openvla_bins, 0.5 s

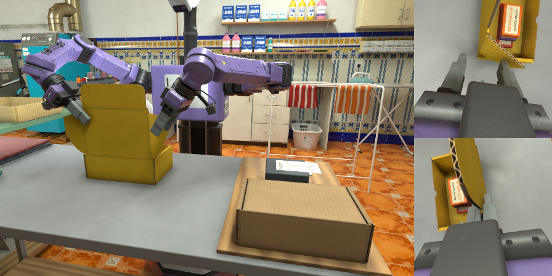R -363 -59 831, 69 73 1, -26 26 -93, 7. L -131 -29 788, -54 75 38, 29 -26 92, 53. Base. Camera 1166, 0 -96 -27

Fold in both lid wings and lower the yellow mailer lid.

128 128 128 128 128 128 1 106 131 135 139 118 163 127 128 128 128
